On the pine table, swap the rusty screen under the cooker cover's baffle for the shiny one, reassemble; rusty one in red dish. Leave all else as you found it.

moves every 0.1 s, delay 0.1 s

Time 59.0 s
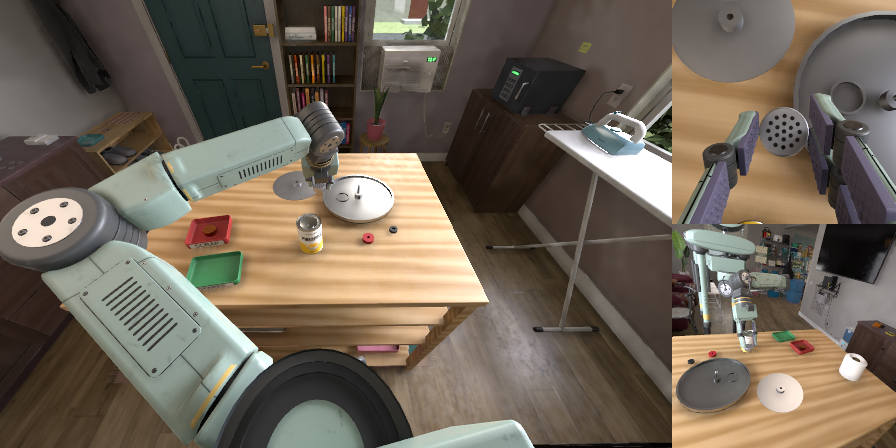C546 R490598388493585553599500512035e424553296

R536516531501510499500
R527522523501508499500
R518526516501507500500
R509524508501505500500
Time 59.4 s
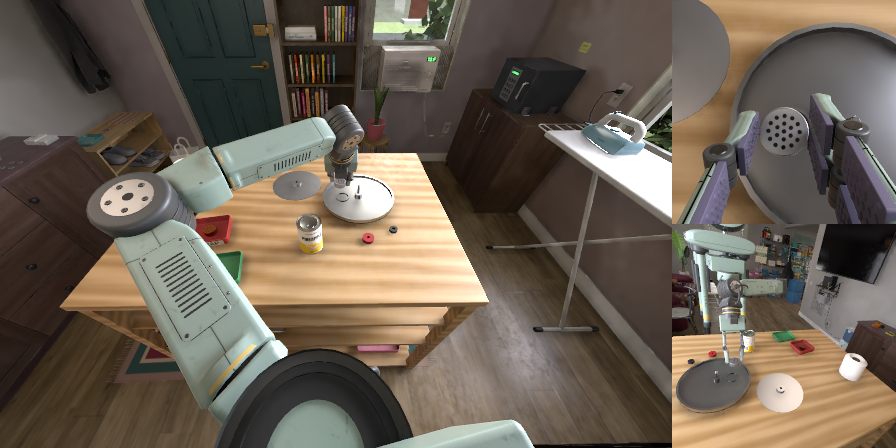C546 R503605400500585553600500499035e433557309

R503517503501504499500
R500511500
R499506500
R500503500
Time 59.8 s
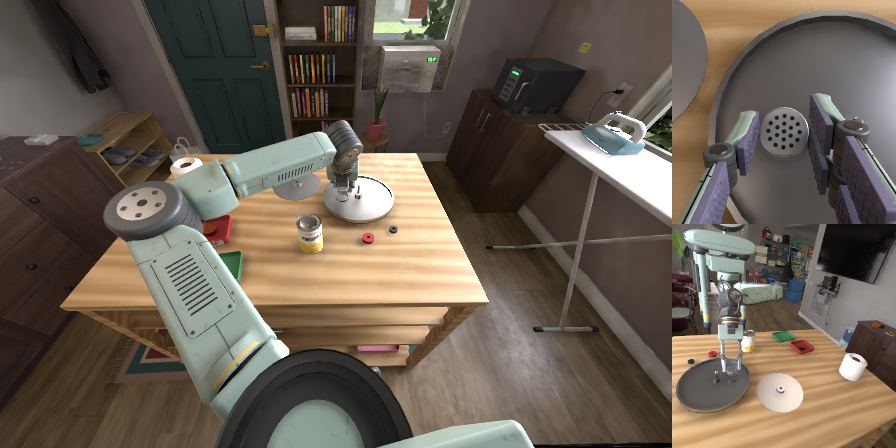C546 R505612402503584554600500494035e433562311

hold
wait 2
R499501499
R499503499
R500505500
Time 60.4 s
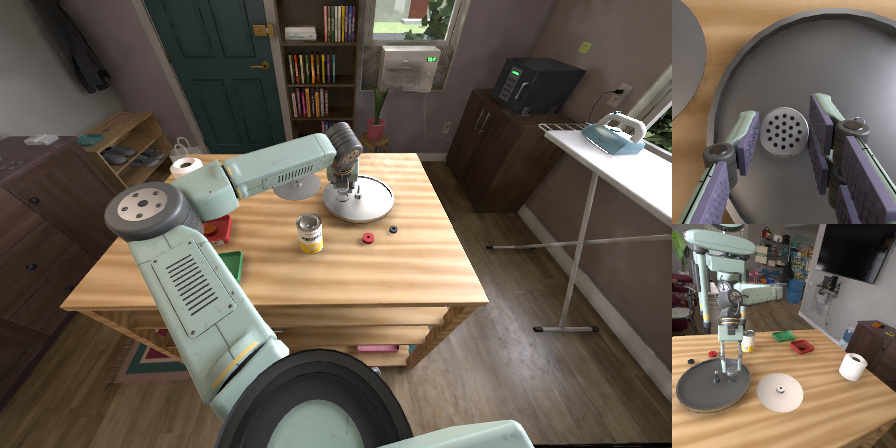C546 R505613402503584554600500495035e433563311

R500505500
R500505500
R500504500
R500504500
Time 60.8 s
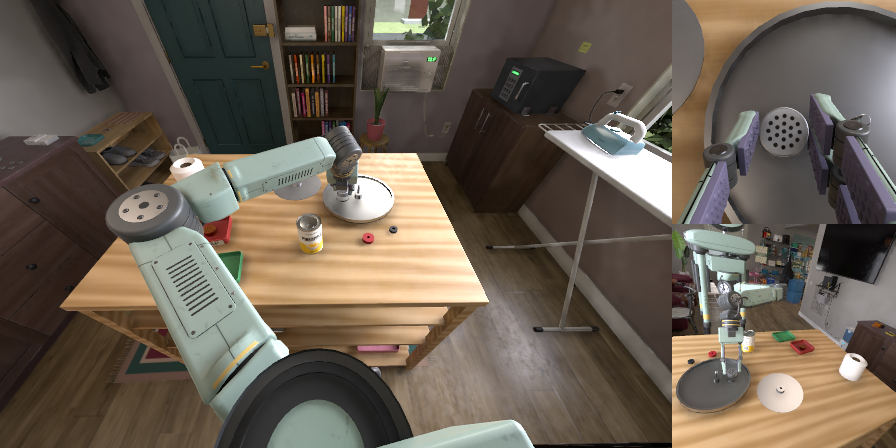C546 R505615401503584554600500495035e433564311

R500504500
R500504500
R500504500
R500505500
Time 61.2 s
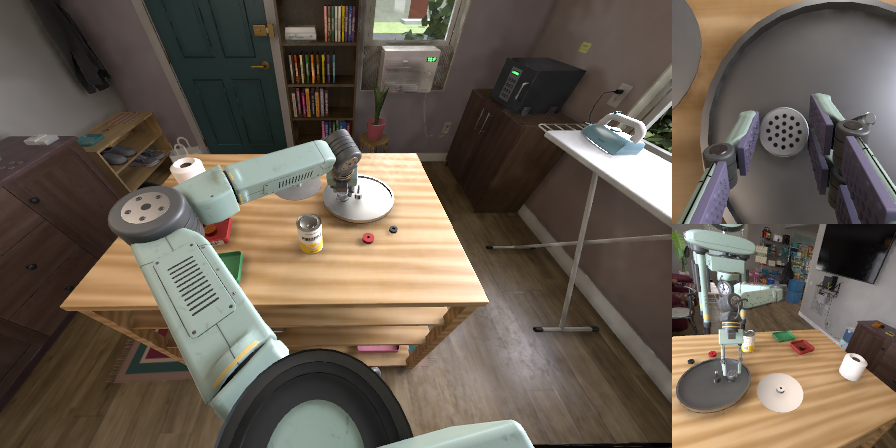C546 R505617402503584554600500495035e433565311

R500505500
R500504500500500501510
hold
R500500500500500500500
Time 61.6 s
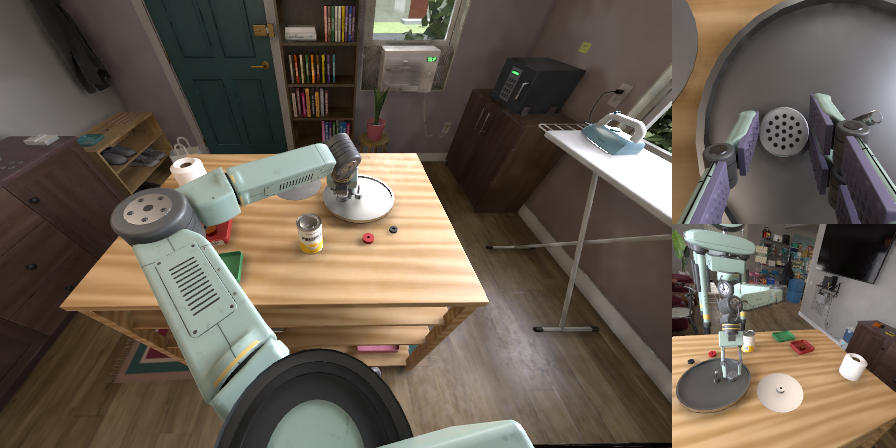C546 R505619402503584554600500495036e433566311

hold
hold
hold
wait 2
R500495500
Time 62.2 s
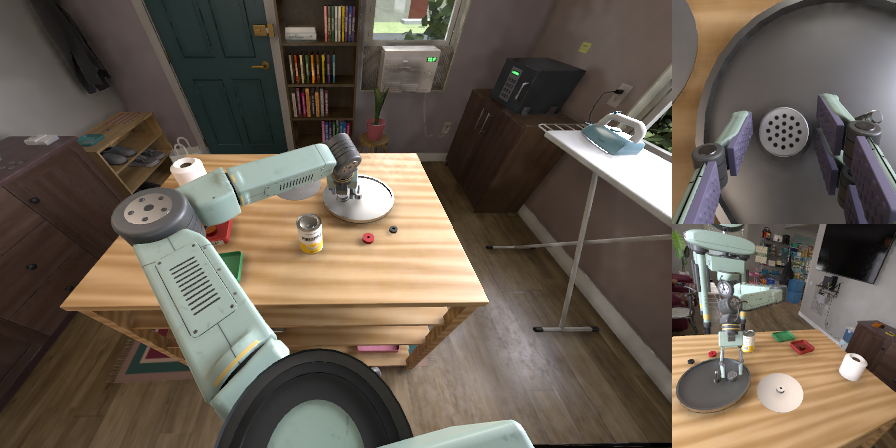C546 R505619402503584554600500495046e433566311

R500490500
R500481500
R499475500
R497474502499500500500
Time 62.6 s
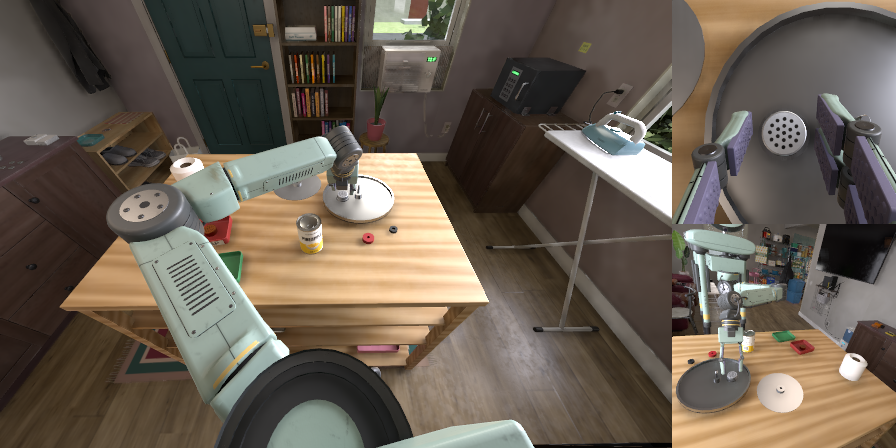C546 R505613402503584554600500495046e433564311

R492479504498499500500
R483486510498498500500
R472492516498497500500
R462496522497497500500
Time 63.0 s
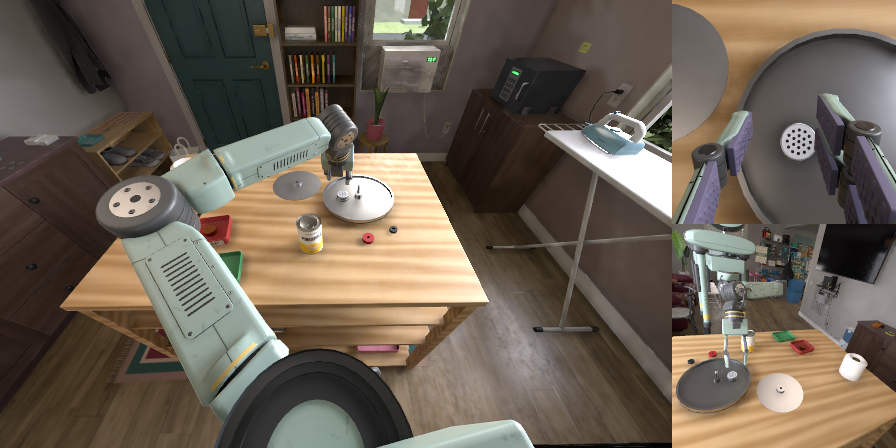C546 R500605405502585552600500497046e433560311

R457498525496496500500
R453500527495496500500
R454502526495496500500
R455505526496496500500
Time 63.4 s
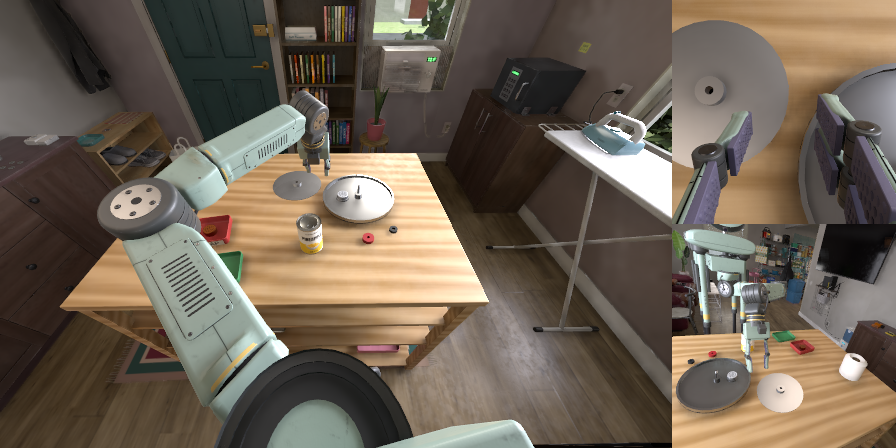C546 R481604415500589546600499502046e433560311

R460509523497496500500
R467514519497496501500
R476517514498497501500
R486517508499498501500
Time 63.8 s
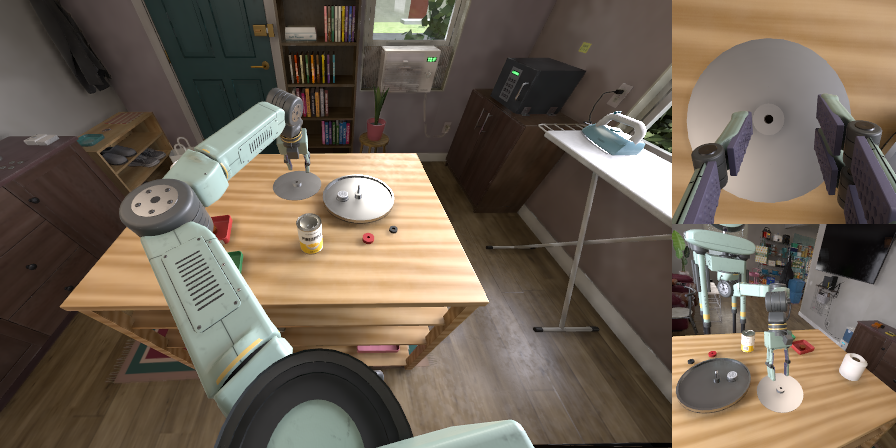C546 R466609424497591541600500507046e436563314

R494514503499499500500
R499509501
R500506501
hold
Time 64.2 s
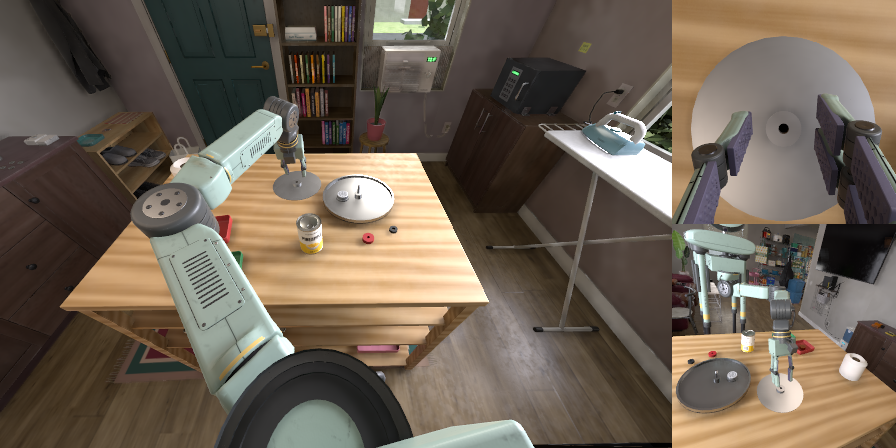C546 R463614425497592540600500508046e437566315

R500501500
hold
hold
R500504500
R500508500
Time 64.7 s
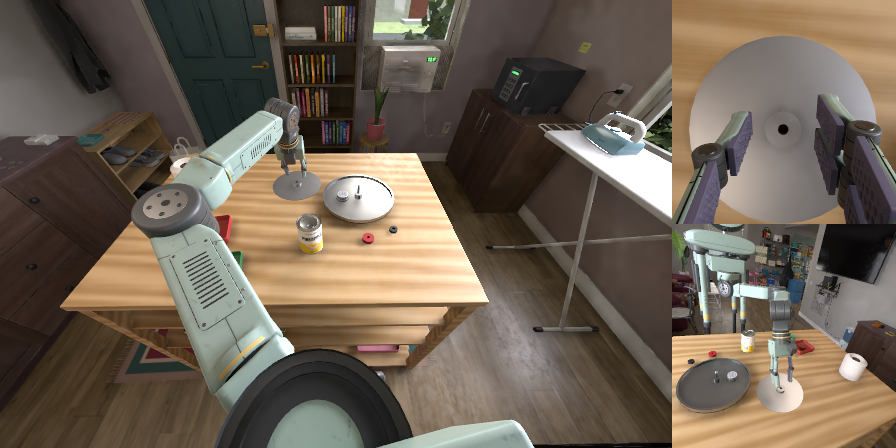C546 R463615425497592540600500508046e437567315

R500513500
R500516500
R500515500
R500512500
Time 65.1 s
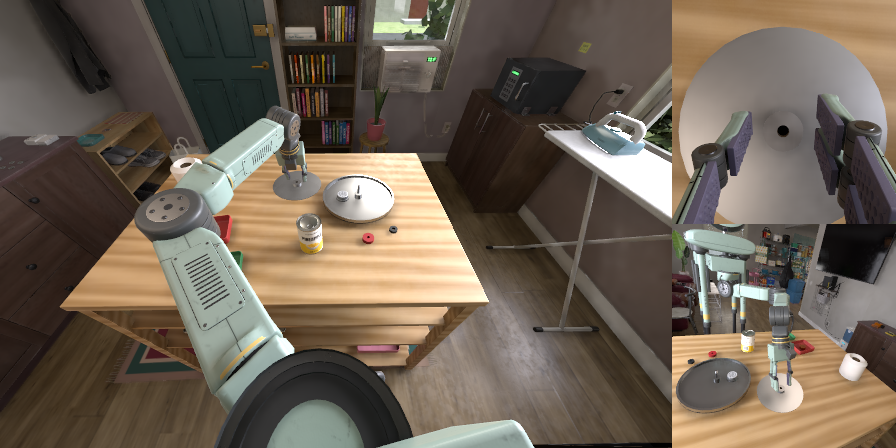C546 R463620425497592540600500508046e437569315

R500508499
R500505499
R500502500
hold
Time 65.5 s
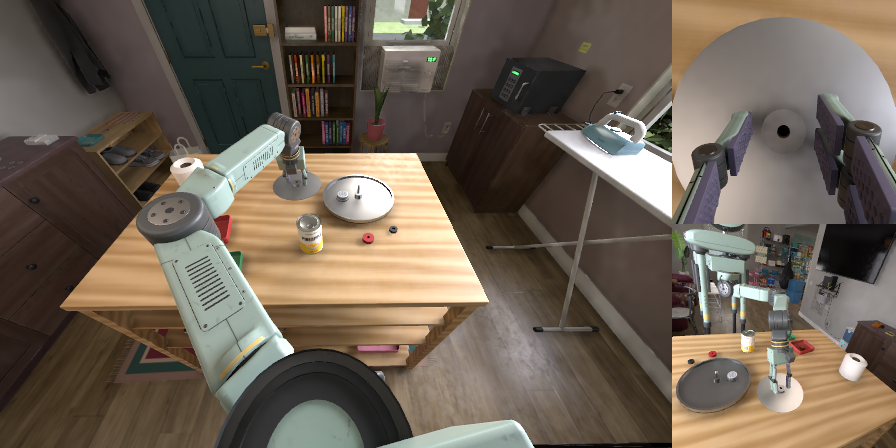C546 R463623425497592540600500508046e436571315

R500499500500500500477
hold
R500500500
hold
hold
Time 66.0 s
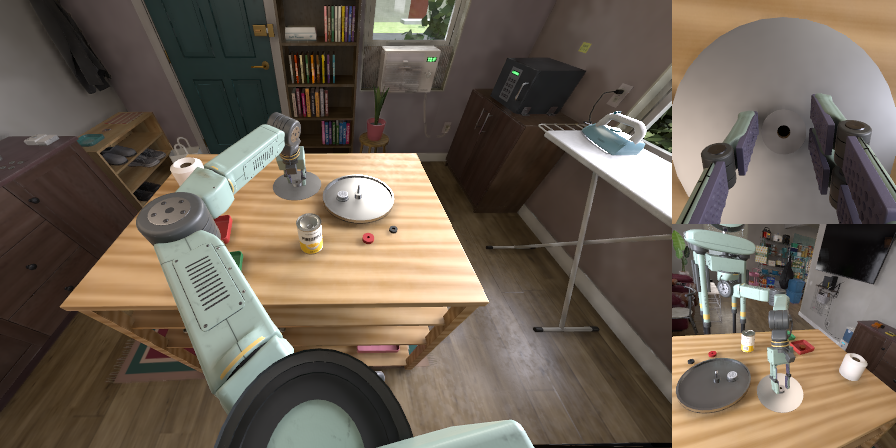C546 R463623425497592540600500509033e436571315

hold
hold
hold
hold
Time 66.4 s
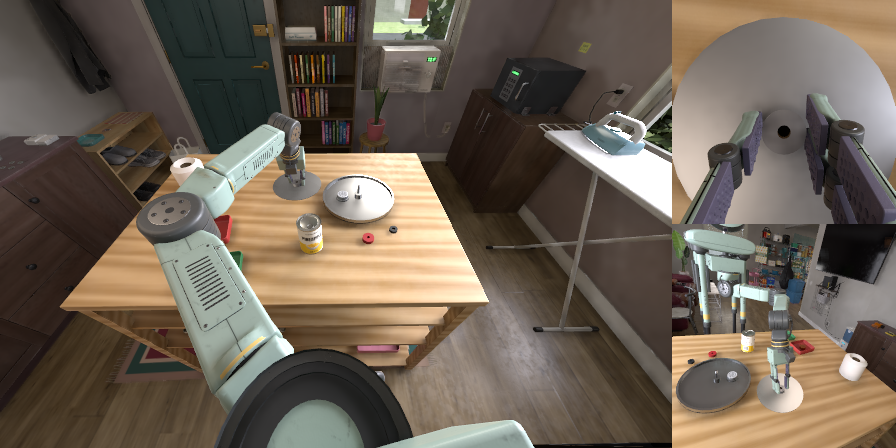C546 R463623425497592540600500509031e436571315

R501500500500500500500
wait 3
R500496500
R500490500
R499482500
R500478500
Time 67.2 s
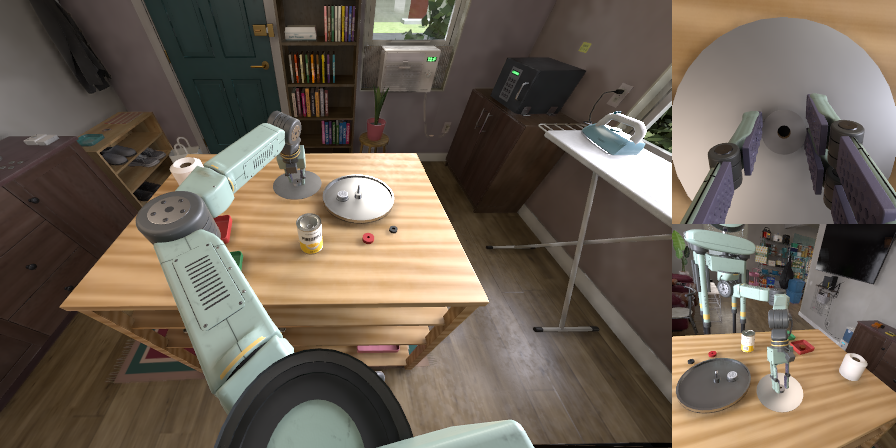C546 R463622425497592540600500509031e436570315

R500476500
R502475499
R509474496500502500500
R520476492500503500500
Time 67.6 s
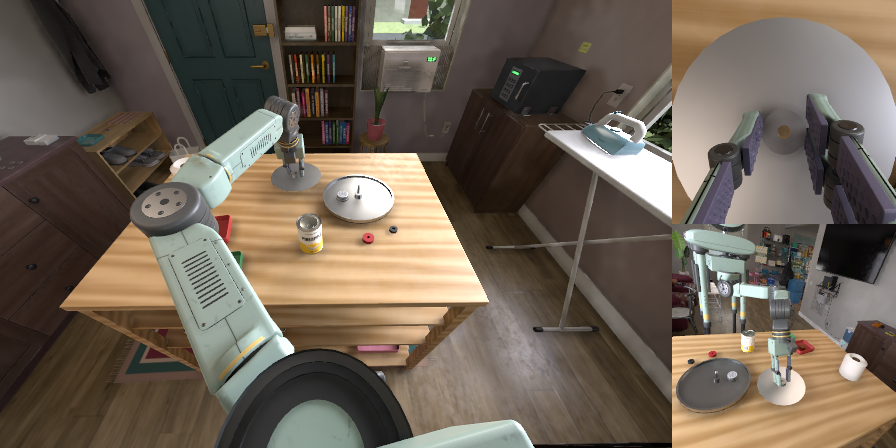C546 R463612425497592540600500509031e437565315

R533482487500504500500
R544487483500505500500
R548494480500506500500
R550498480500506500500
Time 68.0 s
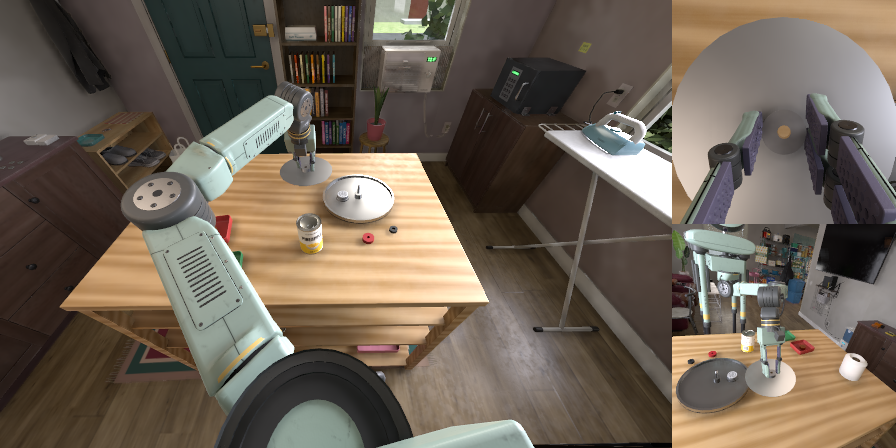C546 R476604420499591540600500503031e438560315

R550500480499506500500e506498504
R551499479499506500500e509499507
R549500480500506500500
R547500481500505499500
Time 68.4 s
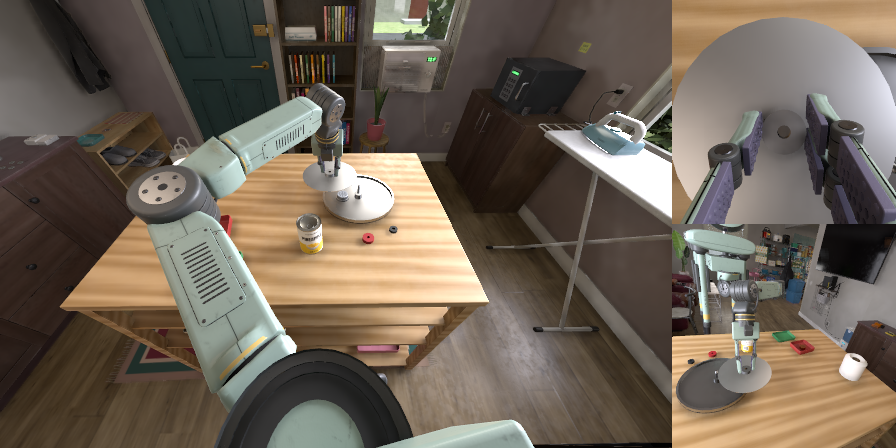C546 R497604412502592540600500494031e440559317

R539500484499504499500
R533501487499504500500
R523502490500503500500
R515502493
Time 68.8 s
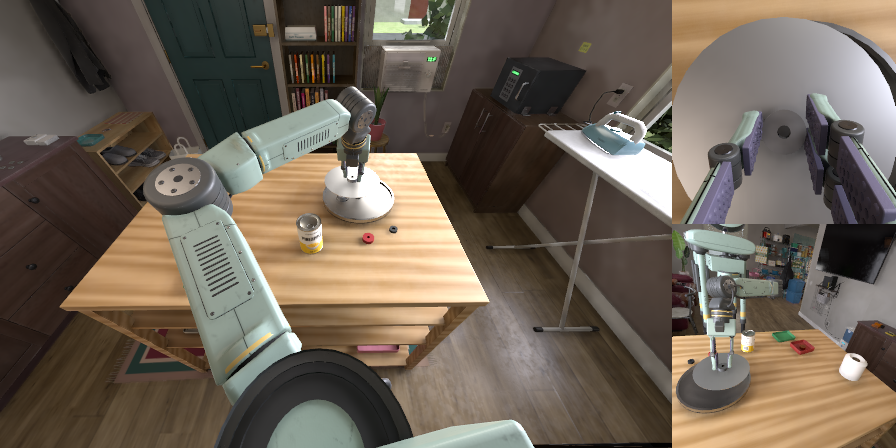C546 R514604405505592540599500488031e445558320

R507502497500501499500
R503503499
hold
hold
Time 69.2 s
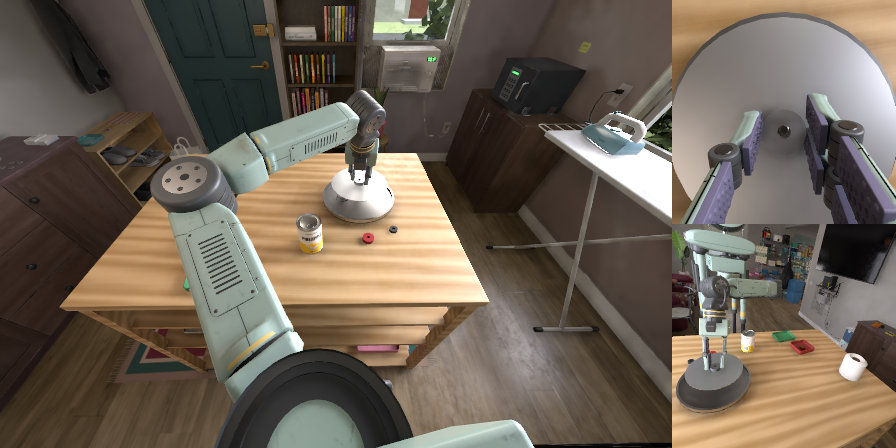C546 R518605403506592540599500486031e446558321

hold
R500500500
R500502500
R500504500
R500505500
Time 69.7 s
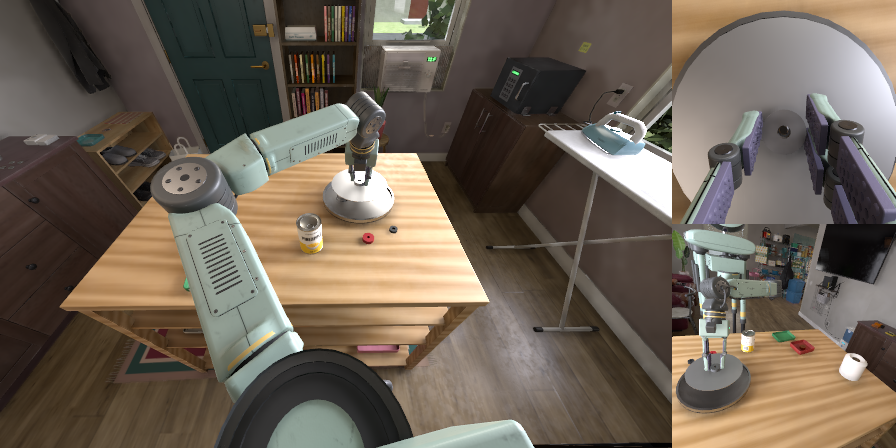C546 R518606403506592540599500486031e446558321

R500505500
R500505500
R500505500
R500505500
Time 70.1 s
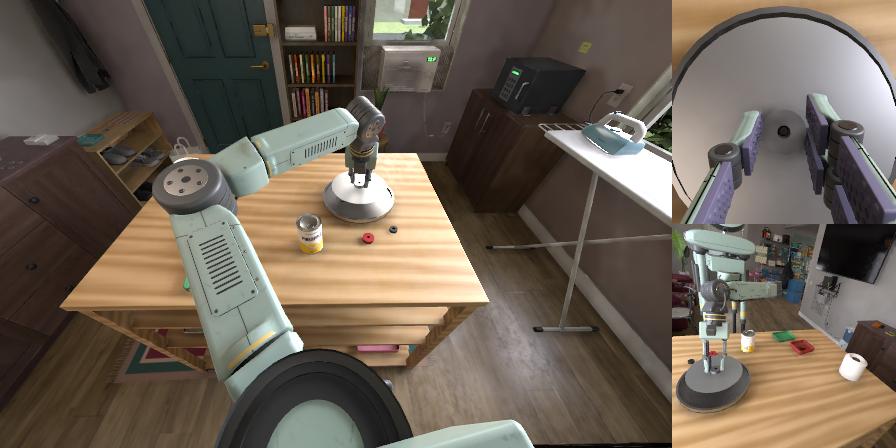C546 R518608403506592540599499486031e446559321

R500504500
R500504500
R500505500
R500505500
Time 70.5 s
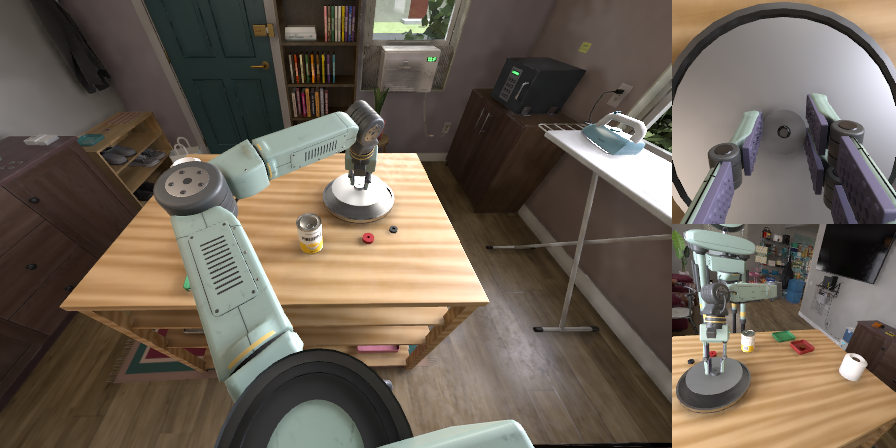C546 R518610403506592540599500486031e446560321

R500505500
R500504499
R500505499
R500505500
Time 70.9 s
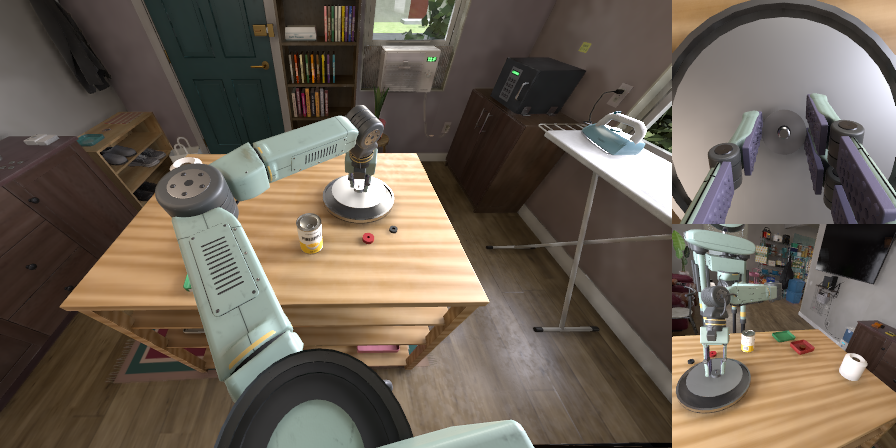C546 R518612403506592540599500486031e445561321

R500505501
R500504500
R500504500500500500511
hold
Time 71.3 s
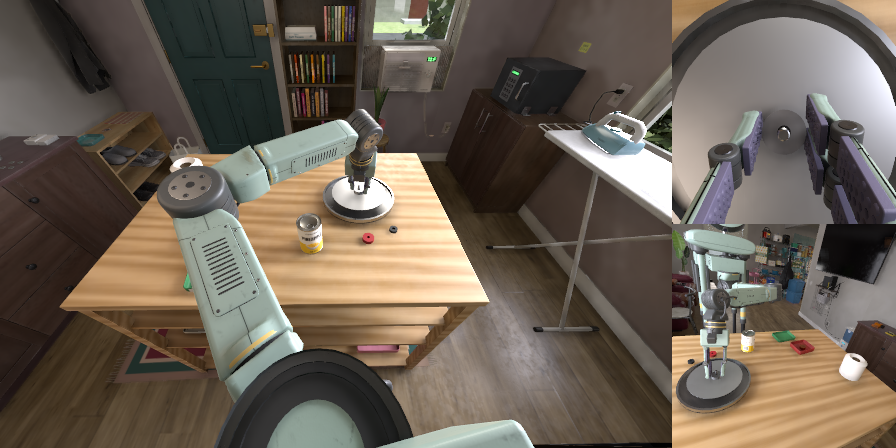C546 R518615403506592540599500486031e445562321

hold
hold
hold
hold
R500495500
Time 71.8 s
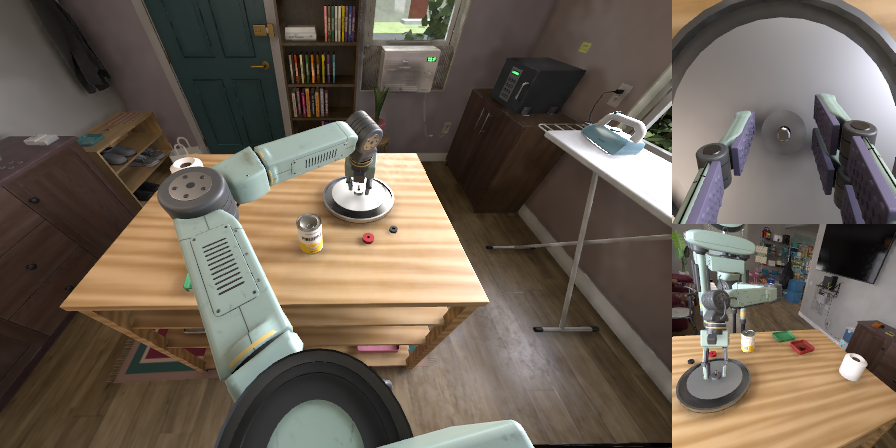C546 R518615403506592540599499486042e445563321

R500489500
R500481500
R501476499500500501497
R506479492499501501500
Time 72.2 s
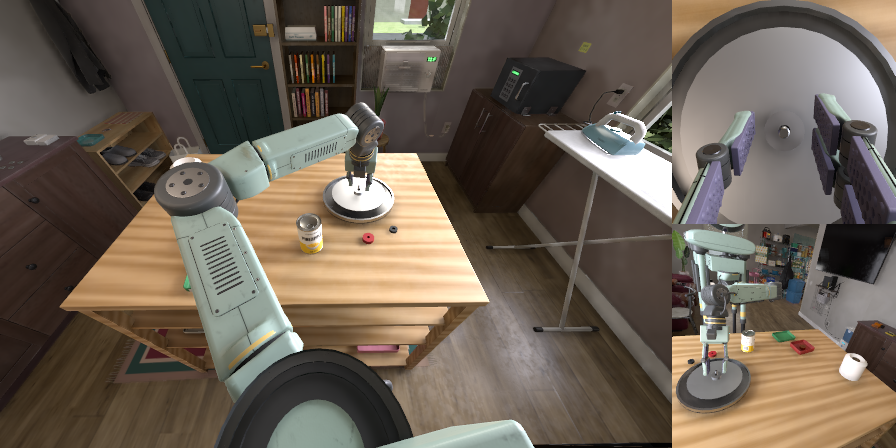C546 R518609403506592540599500486042e445561321

R512486484498502500500
R519493473497504500500
R525496465497504501500
R531499458496505501500
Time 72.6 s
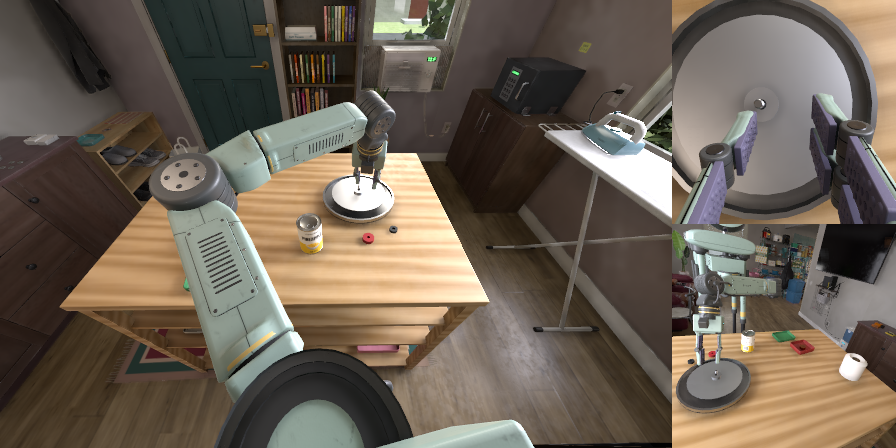C546 R524604395507593537598500482039e447556321

R533501456495505501500
R532507456495505501500
R529512460495505501500
R523519467495505501500
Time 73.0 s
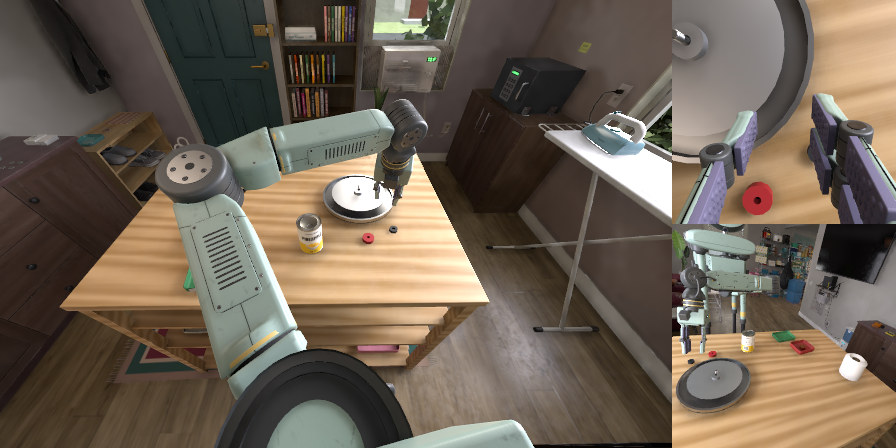C546 R538606377507595531597500476039e450554322

R516522478496504501500
R509522488
R503517495498501500500e501512504
R501511498
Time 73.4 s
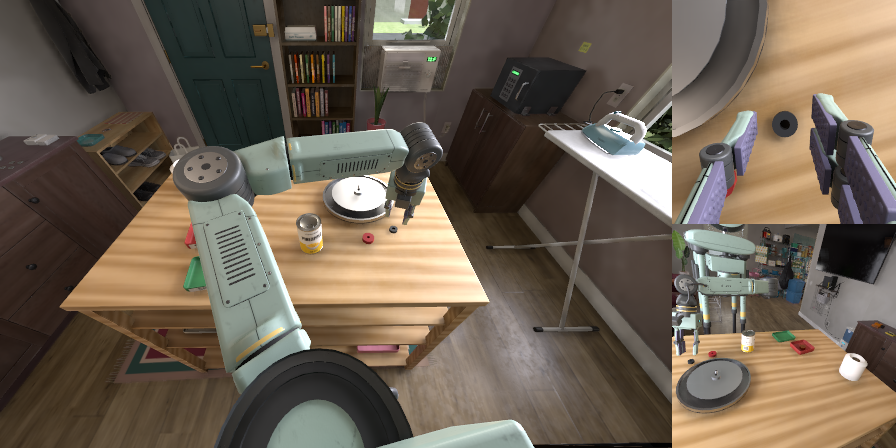C546 R543614369507596526596501471039e453556324

R500507500
hold
hold
hold
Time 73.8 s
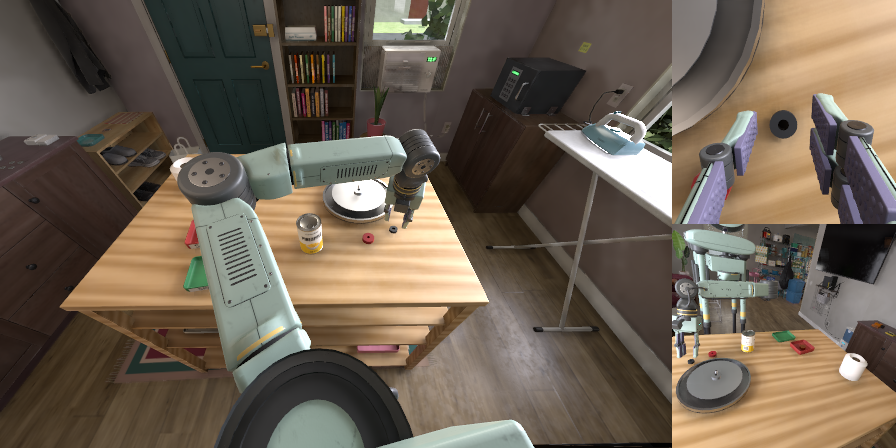C546 R543617369508596525596500471039e453559325

R500503500
R500506500
R500511500
R500514500
R500514500
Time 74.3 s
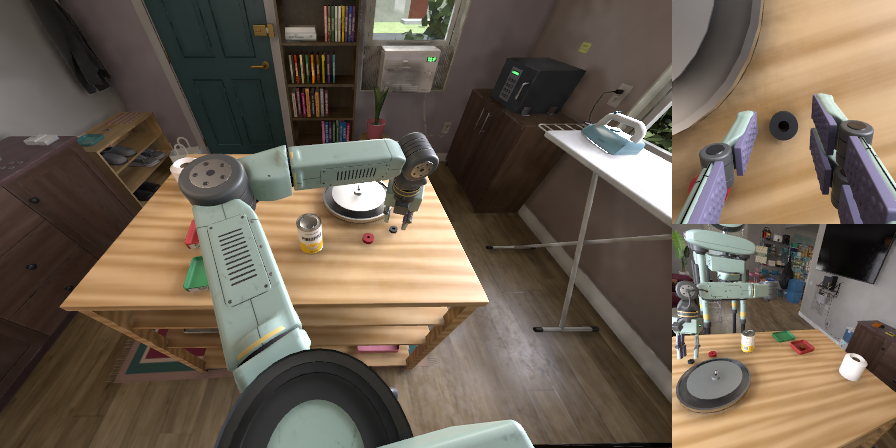C546 R543619369508596525596500471039e453560325

R500511500
R500507500
R500504500
hold
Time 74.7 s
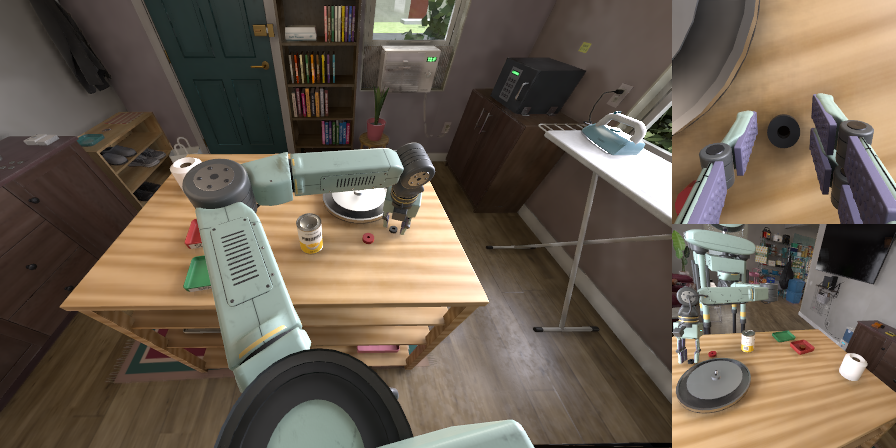C546 R543624369508596525596500471039e453562326

hold
R500500500500501500480
hold
R500500500500500500500
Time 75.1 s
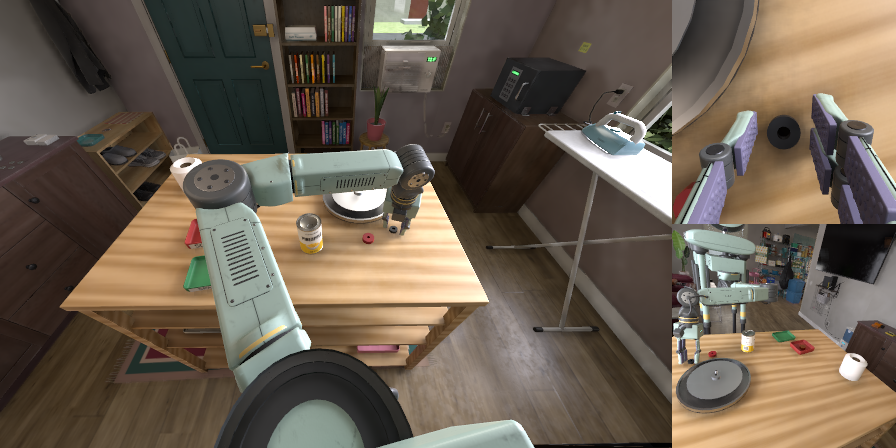C546 R543624369508596525595500470038e452562326

hold
hold
hold
hold
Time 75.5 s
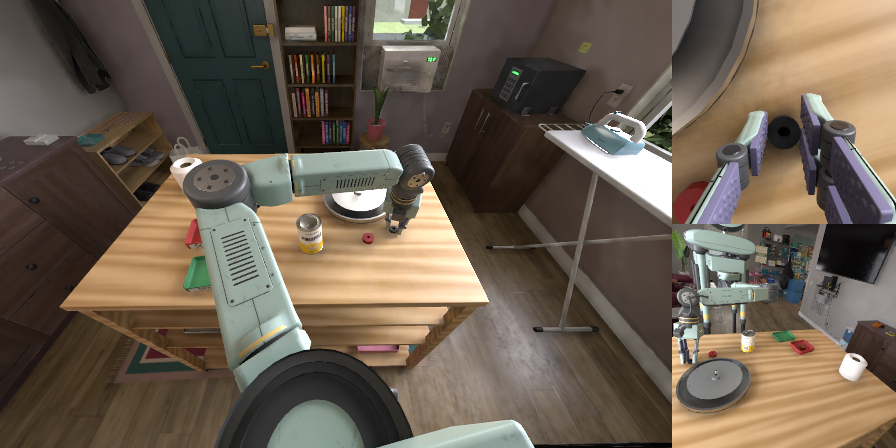C546 R543624369508596525595500470023e452562326

hold
R500495500
R500488500
R500479501500499500500
R498473503500498500500
R492467511500497500500
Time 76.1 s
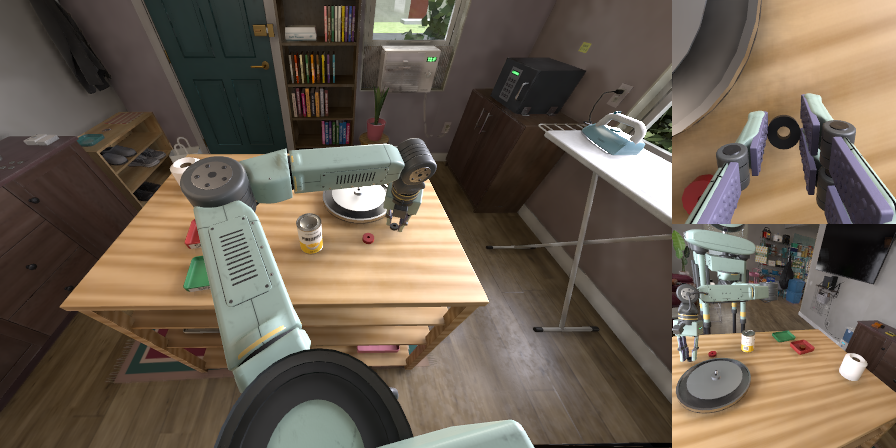C546 R543620369508596526596500471023e453560325

R485466521500496500500
R476474533500495500500
R470483543500495500500
R467493546500495500500
